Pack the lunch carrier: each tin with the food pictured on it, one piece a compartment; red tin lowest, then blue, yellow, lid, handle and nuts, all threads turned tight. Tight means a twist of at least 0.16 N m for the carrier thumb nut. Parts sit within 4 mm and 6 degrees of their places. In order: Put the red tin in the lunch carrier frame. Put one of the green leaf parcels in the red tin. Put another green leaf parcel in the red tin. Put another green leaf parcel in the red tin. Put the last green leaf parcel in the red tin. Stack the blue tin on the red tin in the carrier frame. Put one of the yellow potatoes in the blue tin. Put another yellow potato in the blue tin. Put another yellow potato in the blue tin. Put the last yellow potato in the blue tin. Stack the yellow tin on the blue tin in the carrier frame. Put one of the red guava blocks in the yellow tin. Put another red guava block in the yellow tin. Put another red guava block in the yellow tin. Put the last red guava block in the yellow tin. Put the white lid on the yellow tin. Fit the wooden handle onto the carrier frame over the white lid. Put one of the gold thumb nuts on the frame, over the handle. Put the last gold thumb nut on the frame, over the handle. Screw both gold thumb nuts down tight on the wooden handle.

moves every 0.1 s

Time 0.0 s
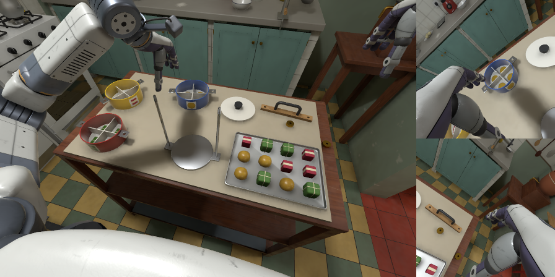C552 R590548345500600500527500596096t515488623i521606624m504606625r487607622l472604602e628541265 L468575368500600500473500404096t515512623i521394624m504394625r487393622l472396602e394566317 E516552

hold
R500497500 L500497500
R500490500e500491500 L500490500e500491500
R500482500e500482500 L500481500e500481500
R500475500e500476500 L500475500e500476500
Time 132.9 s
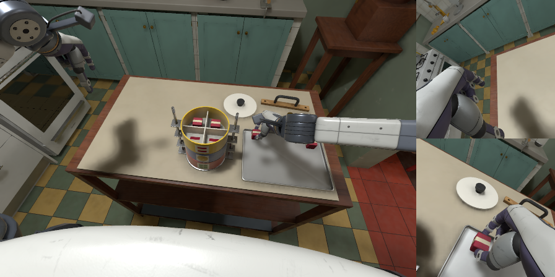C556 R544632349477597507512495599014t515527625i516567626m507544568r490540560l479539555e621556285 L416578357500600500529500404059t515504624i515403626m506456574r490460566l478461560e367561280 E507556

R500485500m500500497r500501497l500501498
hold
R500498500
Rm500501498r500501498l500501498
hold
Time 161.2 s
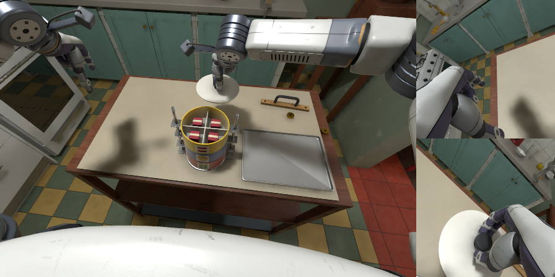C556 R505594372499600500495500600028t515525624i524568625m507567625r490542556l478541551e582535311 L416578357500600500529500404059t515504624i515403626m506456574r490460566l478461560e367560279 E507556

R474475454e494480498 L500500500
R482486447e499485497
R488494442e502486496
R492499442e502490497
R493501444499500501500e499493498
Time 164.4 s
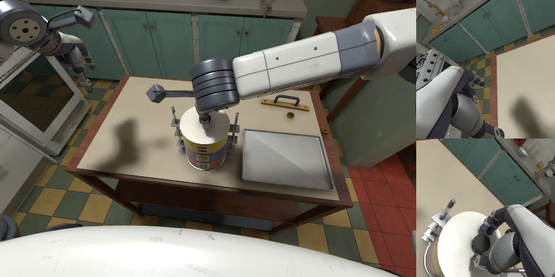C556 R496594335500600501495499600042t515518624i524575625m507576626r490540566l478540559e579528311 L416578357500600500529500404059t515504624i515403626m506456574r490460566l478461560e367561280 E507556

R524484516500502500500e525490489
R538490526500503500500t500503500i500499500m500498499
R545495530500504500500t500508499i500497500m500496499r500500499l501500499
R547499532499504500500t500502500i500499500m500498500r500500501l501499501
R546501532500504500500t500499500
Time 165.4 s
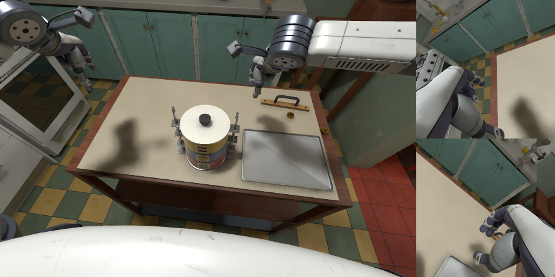C556 R535592361500600500506500600035t515523624i524572625m507572625r490540566l479539560e607532297 L416578357500600500529500404059t515504624i515403626m506456574r490460566l478461560e367561280 E507556

R541524529500504500500t500499500r500500501e514515492
R541525528500504500500i500499500m500501500r500500501l500500501e509514495
R541525528500504500500
R542525529501504500500t500502500m500498500
R541525529501504500500t501507499i500498499m499496499r500500498l500500498
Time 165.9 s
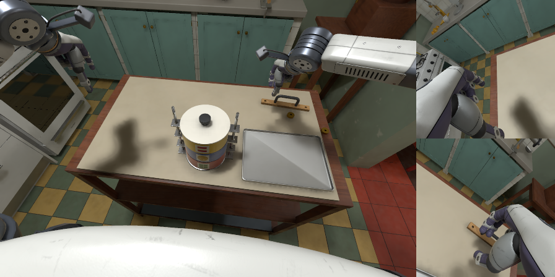C556 R558605378500600500514501599032t515523624i524570625m507571625r490540566l479539560e612539295 L416578357500600500529500404059t515504624i515403626m506456574r490460566l478461560e367561280 E507556

R541525529501504500500t500502500i500499500m500499500r499500500l500499500
R540525528500504500500t500505499i500497499m500498499r500500499l500500499
R541525528500504500500t500499501i500501501m500500501r500500501l500500501e495512505
R539524528501503499500t500504500i500499500m500498500r500500499l500500499
R533522523501503499500t500497501i500500501m500500501r500500501l500500501
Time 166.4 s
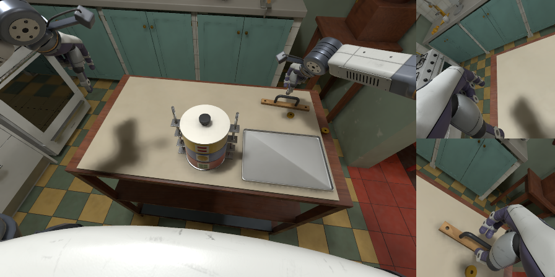C556 R578618392500600499520501598026t515528624i524569625m506568625r490540565l478539559e610547297 L416578357500600500529500404059t515504624i515403626m506456574r490460566l478461560e367561280 E507556

R521521515
R509516507m500501500
R503508502
hold
hold
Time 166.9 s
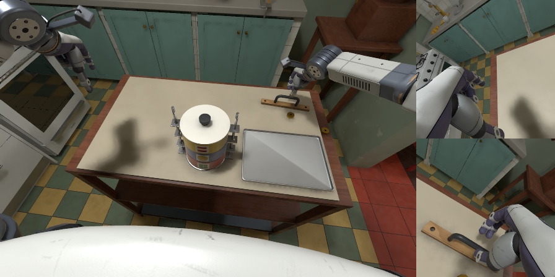C556 R584624396500600500522500598028t515526624i523568626m506568625r490540566l478539560e609551298 L416578357500600500529500404059t515504624i515403626m506456574r490460566l478461560e367561280 E507556

hold
R500508500
R499515500500501500500
R499520500
R500517500
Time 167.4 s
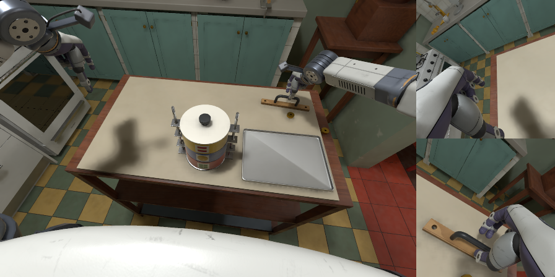C556 R584629396500600500523500597028t515526624i523568626m506568625r490540566l478539560e608554299 L416578357500600500529500404059t515504624i515403626m506456574r490460566l478461560e367561280 E507556

R500511500
hold
hold
Rt500505500i500494500m500496500
hold
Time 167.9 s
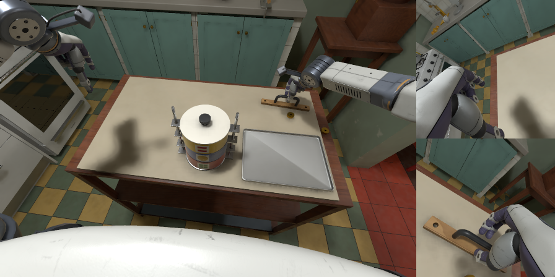C556 R584632396500600500523500597024t515528625i524566626m506567625r490540566l478539560e607556299 L416578357500600500529500404059t515504624i515403626m506456574r490460566l478461560e367561280 E507556

Rt500505500i500494500m500496500
Rt500505500i500494500m500495500
R500500500t500504500i500494500
Rt500504500i500494500m500495500
Rt500505500i500494500m500495500
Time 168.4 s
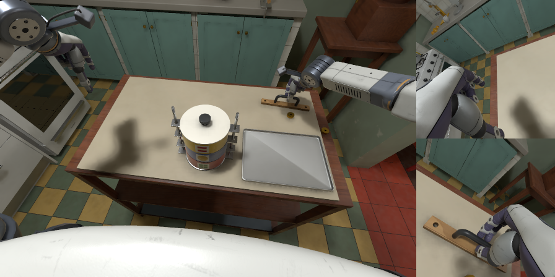C556 R584632396500600500523500597011t515533625i524558626m506560625r490540566l478539560e607556299 L416578357500600500529500404059t515504624i515403626m506456574r490460566l478461560e367561280 E507556

Rt500500499i500499499m500495500
Rt500500499m500495500
Rt500506498i499495498m500499499
Rt501512498i499493499m500499499r500500498l501500498
Rt501516496i499492498m500497498r500500497
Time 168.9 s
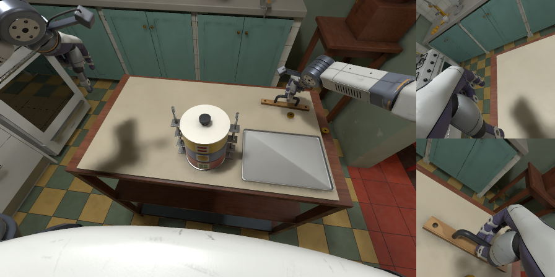C556 R584632396500600500523500597008t515534625i524556626m507558625r490540565l479539559e607556299 L416578357500600500529500404059t515504624i515403626m506456574r490460566l478461560e367561280 E507556

Ri498491498m499495498l501500497
R500498500t501513496i498491497r500500497l501500497
R500495500m499495497r500500497
R500490500r500500497l501500498
R500485500r500500497l500500498
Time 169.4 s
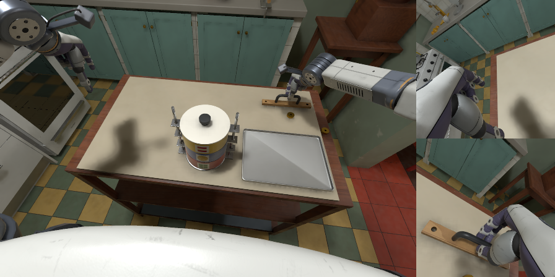C556 R584629396500600500523500597007t514534625i524556626m506558625r490540561l479539555e607555299 L416578357500600500529500404059t515504624i515403626m506456574r490460566l478461560e367561280 E507556

R500484500
R500486500t503513496m500495498r500501497l500500498e502489498
R500491500
hold
Rr499501498l500501499
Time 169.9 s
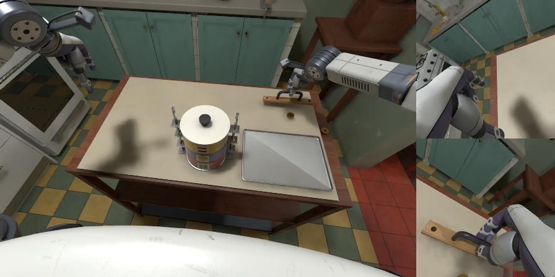C556 R584625396500600500523500597007t515534625i524556626m506558625r490541557l479540553e608552298 L416578357500600500529500404059t515504624i515403626m506456574r490460566l478461560e367561279 E507556

hold
hold
R498489499i498491497r500502499l500501499
R494477496
R483466488
R471464479
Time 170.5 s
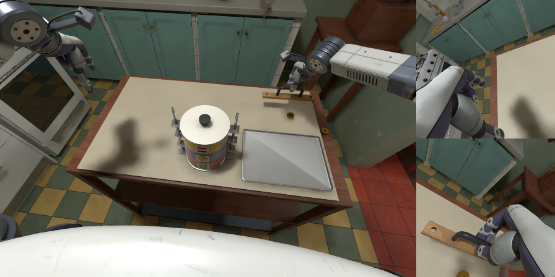C556 R580615393500600500523500597007t515534625i524556626m506558625r490543556l478541551e610548297 L416578357500600500529500404059t515504624i515403626m506456574r490460566l478461560e367561279 E507556

R463461475500499501500
R462462474e504476494
R462462473e501476496
R461463473499500501500e498477498
R462462474e496478499
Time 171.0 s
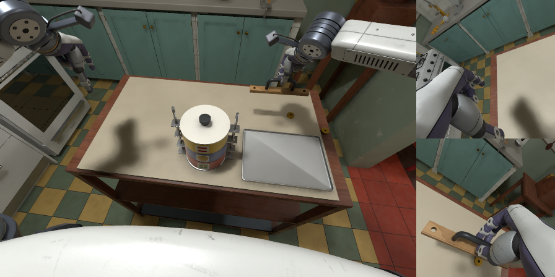C556 R560596380499600501522500598007t515534625i524556626m506558625r490543556l478541551e612536294 L416578357500600500529500404059t515504624i515403626m506456574r490460566l478461560e367561280 E507556

R461461474
R461462473
R462463474
R462463474499499501500
R461463473t504513496i498490496m500496498l500501500e485477504
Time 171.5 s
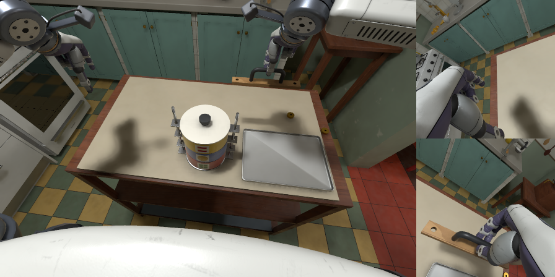C556 R541577366498600500521500598007t515534625i524556626m506558625r490543556l478541551e608526295 L416578357500600500529500404059t515504624i515403626m506456574r490460566l478461560e367561280 E507556

R459468472e482476505
R456474470e478477507
R454484468500500501500e475482509
R452491467e472485511
R451497467e467487513
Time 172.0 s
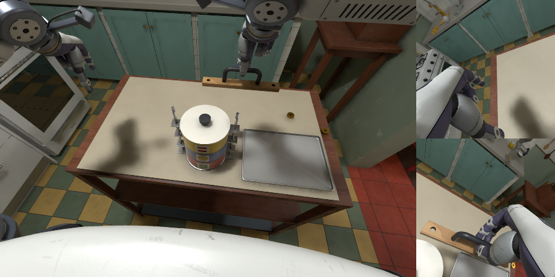C556 R518567350497600501521500598007t515534625i525555626m507558625r490543556l478542551e596515299 L416578357500600500529500404059t515504624i515403626m506456574r490460566l478461560e367561280 E507556

R451499467e464488513
R452500467499499501500e461489512
R455501468e462490510
R466507476
R480513486
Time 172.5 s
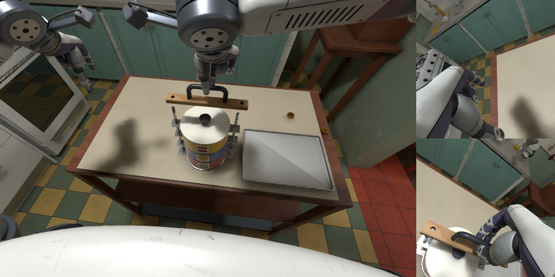C556 R497569335496600500521501598007t515534625i525555626m507558625r490543556l478542551e578510305 L416578357500600500529500404059t515504624i515403626m506456574r490460566l478461560e367561280 E507556

R493511495
hold
hold
hold
hold
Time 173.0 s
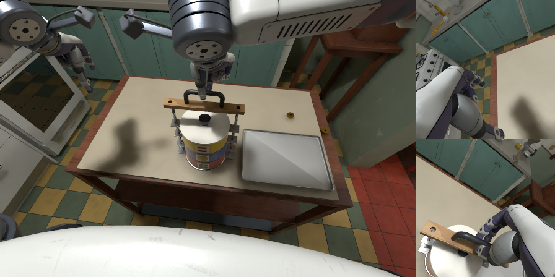C556 R496571334496600500521501598007t515534625i525555626m507558625r490543556l478542551e576511306 L416578357500600500529500404059t515504624i515403626m506456574r490460566l478461560e367561280 E507556

R499500501498502499500
R499501501496504497500
R499501501497504497500
Rt505513496i497490496m499496499
hold
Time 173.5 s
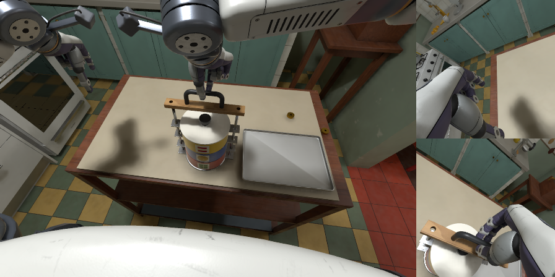C556 R496571334499600496525504597007t515534625i525555626m507558625r490543556l478542551e573511306 L416578357500600500529500404059t515504624i515403626m506456574r490460566l478461560e367561279 E507556

hold
R500502499500500499500
R500504499499500498500
R500504500
R500504502500499499500
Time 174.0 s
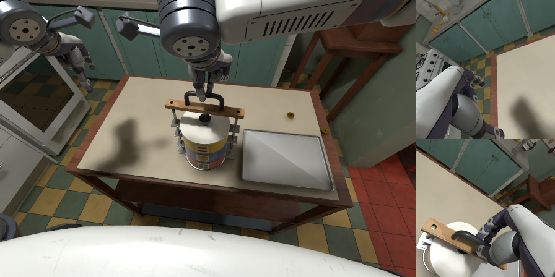C556 R496572334501600495525504597007t516534625i524555626m506557625r490543556l478542551e572511306 L416578357500600500529500404059t515504624i515403626m506456574r490460566l478461560e367561280 E507556

R500504503
R501504503500499500500
R501504502
R500504500
R500504498
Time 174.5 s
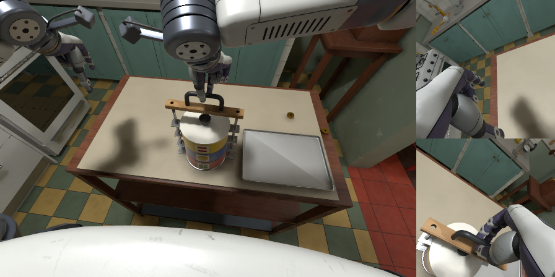C556 R496574335501600496524504597007t517534625i524555626m506557625r490543556l478542551e572512307 L416578357500600500529500404059t515504624i515403626m506456574r490460566l478461560e367561280 E507556

hold
R500502500t501513496m500498499
hold
hold
R500497499501499500500
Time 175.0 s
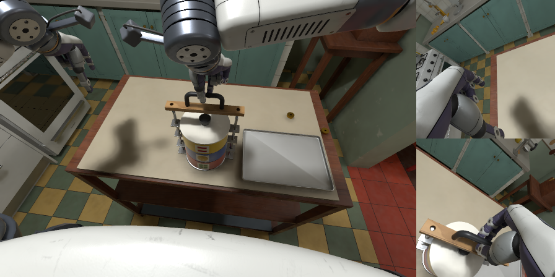C556 R496575335501600496524504597004t517536624i524553625m506557625r490543556l478542551e572513307 L416578357500600500529500404059t515504624i515403626m506456574r490460566l478461560e367561280 E507556

R500494499502497500500
R501493498503495501500t501510497m500497499
R501495498503495501500m500496498
R501497499502497500500t500507498i499497499
hold
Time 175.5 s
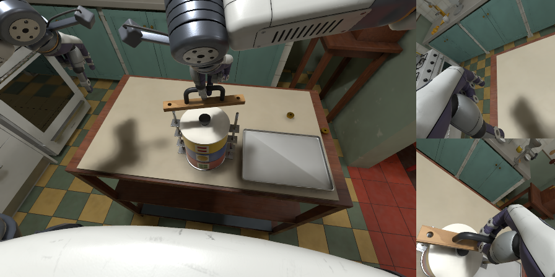C556 R496572334500600500517500598000t516541623i523551625m506553623r490543556l478542551e574512306 L416578357500600500529500404059t515504624i515403626m506456574r490460566l478461560e367561280 E507556

R500500500
Rt500507498i499495499
hold
R500501500500503501500i499494498
R500502499500507501500m500498500
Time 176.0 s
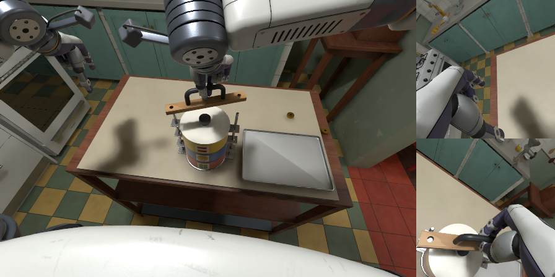C556 R496573334500600500520500598000t515542623i523551625m506553623r490543556l478542551e574512306 L416578357500600500529500404059t515504624i515403626m506456574r490460566l478461560e367561280 E507556

R499504498500512501500t501508497
R499504498500514502500e487497501
R498505498500515502500t502508497i499494498
R499504498500514501500
R500503499500510501500
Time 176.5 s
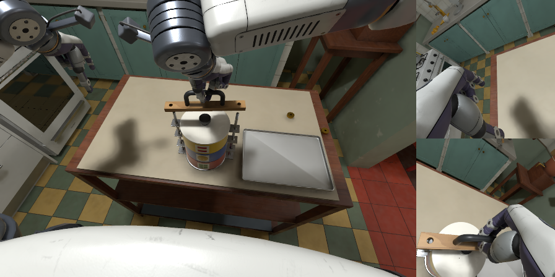C556 R496575333497600500543501590000t515542623i524551625m506552624r490543556l478542551e569511307 L416578357500600500529500404059t515504624i515403626m506456574r490460566l478461560e367561280 E507556

hold
R500500500500501500500
hold
hold
R500501500499505502500
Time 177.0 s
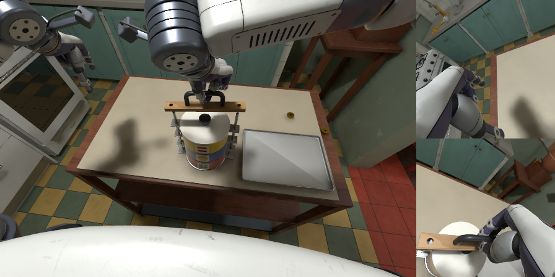C556 R496575333497600500545501589000t515542623i524551625m506552624r490543556l478542551e568511307 L416578357500600500529500404059t515504624i515403626m506456574r490460566l478461560e367561280 E507556

R500502501498510503500i498493497
hold
Rt502508497
hold
Rt503508497
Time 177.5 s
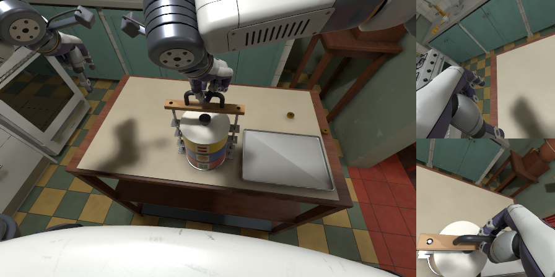C556 R496576333494600499552504585000t515542623i524550625m506552624r490543556l478542551e567512308 L416578357500600500529500404059t515504624i515403626m506456574r490460566l478461560e367561280 E507556

hold
R500501500500501500500
R500502500500503500500
R500504500499503500500
R500504501
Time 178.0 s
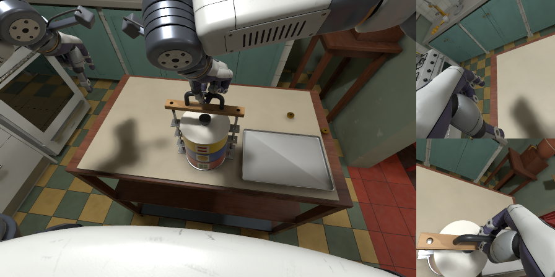C556 R496576333494600499555504584000t516542623i525550625m506552624r490543556l478542551e566513308 L416578357500600500529500404059t515504624i515403626m506456574r490460566l478461560e367561280 E507556

R500504503500499500500
R501503503
R501504502i497493497
R500505500
R500504499
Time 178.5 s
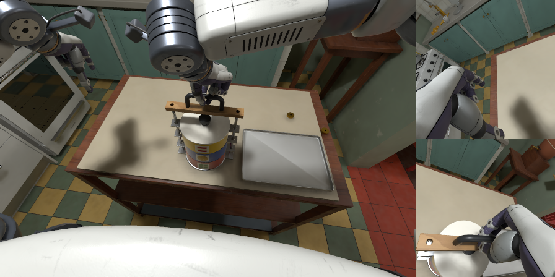C556 R496579334494600498554504584000t516542623i524550625m506552624r490543556l478542551e566514309 L416578357500600500529500404059t515504624i515403626m506456574r490460566l478461560e367561280 E507556

R500502499500501500500
Rt503508497
hold
hold
R500506500
R500512500
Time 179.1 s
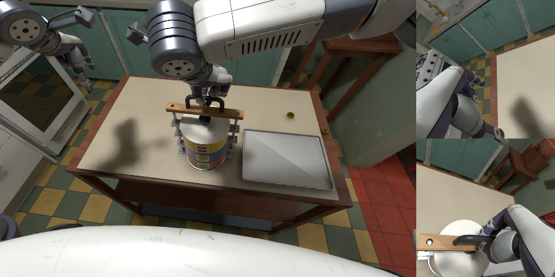C556 R496581334494600498555504584000t516542623i524550625m506552624r490543556l478542551e566514309 L416578357500600500529500404059t515504624i515403626m506456574r490460566l478461560e367561280 E507556

R500515500
R500514500t503506498i498495498
R500509500t501502500i499498500
Rt500499500i500501500m500501500
Rt500497500i501503500m500504500
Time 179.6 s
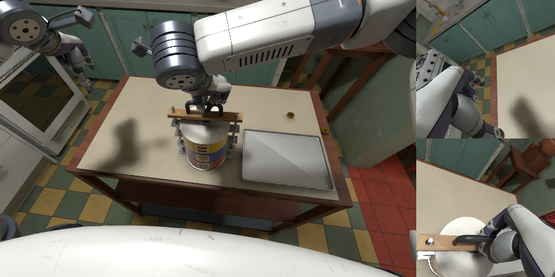C556 R496585334494600498555504584000t515541623i523551625m506552623r490543556l478542551e566517310 L416578357500600500529500404059t515504624i515403626m506456574r490460566l478461560e367561280 E507556

Rt500495500i501508501m500506501
Rt500482500i501518500m500517501r500498504l501498502
Rt500482501i500520500m500517501r500499503l500499503
Rm500514501r500498507l500499504
Ri499507500r500500504l500499503
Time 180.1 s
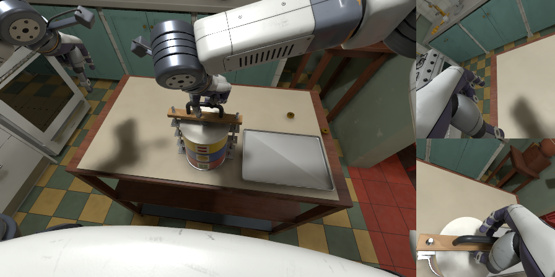C556 R496585334494600499555504584035t515522624i524573625m506572625r490541561l478541555e566517310 L416578357500600500529500404059t515504624i515403626m506456574r490460566l478461560e367561280 E507556

Rr500500504l501498504
Rt500499500r500500502
Rr500500502l501499503
Rr500500502
Rr500500502
Rr500499501
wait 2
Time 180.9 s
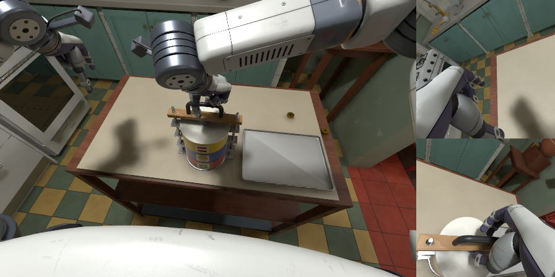C556 R496585334494600499555504584037t515521624i523573626m506573625r490540566l479538559e566517310 L416578357500600500529500404059t515504624i515403626m506456574r490460566l478461560e367561280 E507556

R500496501500494500500
R500490502500489500500
R501482502500491500500e510489494
R504477502500496500500e509486493
R520479505500497500500e524489490
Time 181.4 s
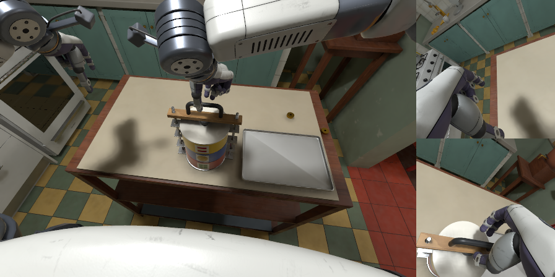C556 R497578335495600498545504589037t515521624i523573626m506573625r490540566l479538559e569514308 L416578357500600500529500404059t515504624i515403626m506456574r490460566l478461560e367561280 E507556

R539485509500497500500
R554493511500496500500
R558498512500495500500t500499500m500501500
R559501512500494500500e557508475
R557501512500495499500
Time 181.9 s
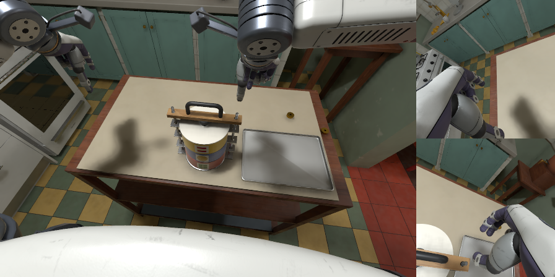C556 R524575341495600498537504593038t515520624i523573626m506574625r490540566l479538559e594515299 L416578357500600500529500404059t515504624i515403626m506456574r490460566l478461560e366561279 E507556

R557502512501495499500
R556506512501495499500
R556514512500495499500
R553522511500495499500e537520470
R549529510500494499500e532521471
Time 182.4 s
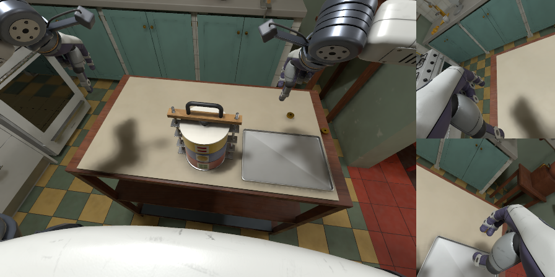C556 R552582347496600498528503596039t515520624i523573626m506574625r490540566l479538559e617524284 L416578357500600500529500404059t515504624i515403626m506456574r490460566l478461560e366561279 E507556

R546534510501494499500e528524473
R544536510501495500500e524526475
R545538510501495500500e520524476
R546538510501495500500e517522477
R545537509501495499500i500501500e514519479
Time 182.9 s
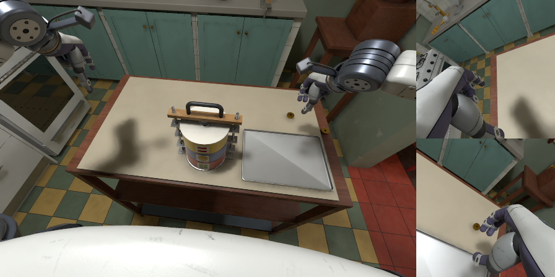C556 R575601352497600498519502598039t515520624i523573626m506574625r490540566l479538559e630536272 L416578357500600500529500404059t515504624i515403626m506456574r490460566l478461560e367561279 E507556

R544537509501495499500e511517482
R544537509501495500500
R544536510501495500500
R546538509501495499500
R544537509501495499500
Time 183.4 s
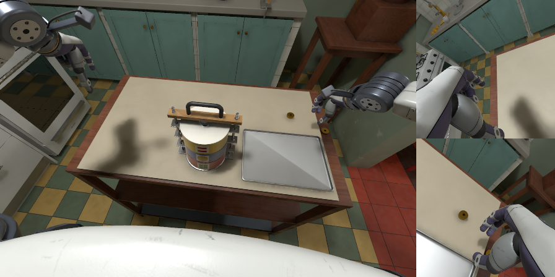C556 R595618357498600499511501599039t515520624i523574626m506574625r490540566l479538559e634545264 L416578357500600500529500404059t515504624i515403626m506456574r490460566l478461560e367561279 E507556

R545537509501495500500
R544535510501495500500e499508503 Le500501500
R542535509501496499500t500499500m500501500
R529530507501497499500
R517525503
